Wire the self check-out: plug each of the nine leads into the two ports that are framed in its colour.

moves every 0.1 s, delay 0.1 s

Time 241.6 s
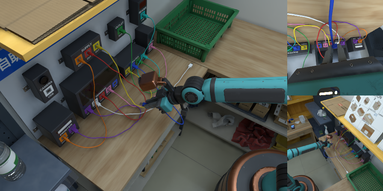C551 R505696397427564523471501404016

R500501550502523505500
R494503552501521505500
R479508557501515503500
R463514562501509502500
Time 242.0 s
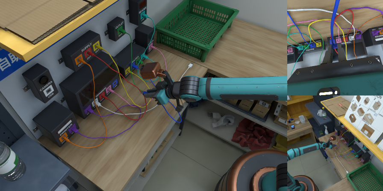C551 R505696413431560541449500414016

R446518562
R436521558
R438518544
R447514530
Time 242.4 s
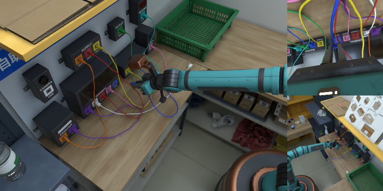C551 R489702431433560545444500417016

R463508515
R477504506
R488501501
hold
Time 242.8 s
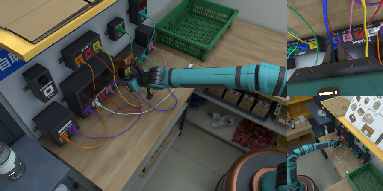C551 R477705437433559545444500417016

hold
hold
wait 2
R505504509
R508510517
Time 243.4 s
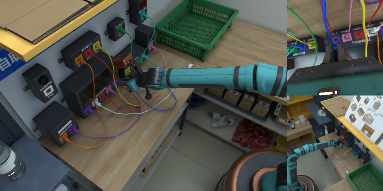C551 R476705437433559545444500417016

R507518520
R503523515
R496521505
R490515496
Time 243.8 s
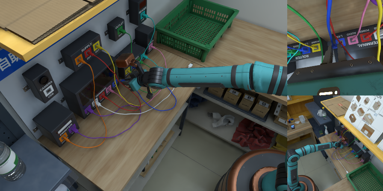C551 R478711442433559545444500417016

R487507490
R487502488
R490500491
R493499495
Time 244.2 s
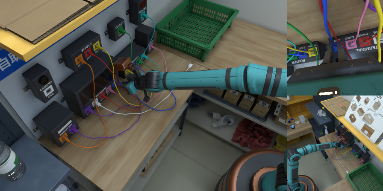C551 R474714440433559545444500417016

R495499500
R495498502
R496498503
R496498503
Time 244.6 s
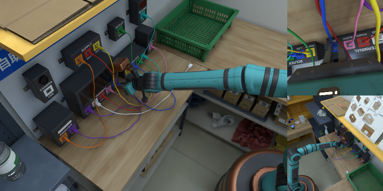C551 R472714440433559545444500417016

R497499503
R497499502
hold
hold
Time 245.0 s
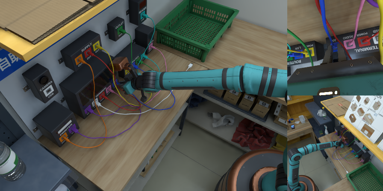C551 R471714440433559545444500417016

hold
R499499501
R498499502
R496499503
R495499503
R495499503
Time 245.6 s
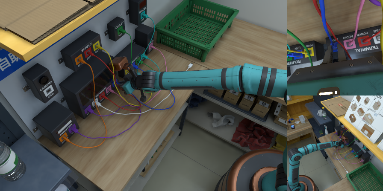C551 R470714441433559545444500417016

R495499504
R494499504
R493499505
R493499505
